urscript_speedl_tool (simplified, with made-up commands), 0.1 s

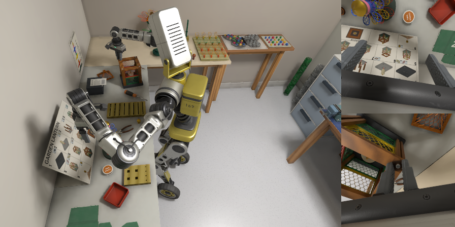R -342 939 1351, 0 100 0, -89 0 46, 16. L -329 785 564, 0 100 0, 5 0 -100, 110. Base. Camera 1925, 4 76 65, 100 -5 0

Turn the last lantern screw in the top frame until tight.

right: speedl(in_tool([0.009, -0.007, -0.002, -0.01, -0.01, -2.05]), a=5)
right: rq_move(219)
left: speedl(in_tool([0.000, 0.000, 0.000, 0.00, 0.00, 0.00]), a=5)
left: rq_move(0)
set_base([0.000, 0.000, 0.00])
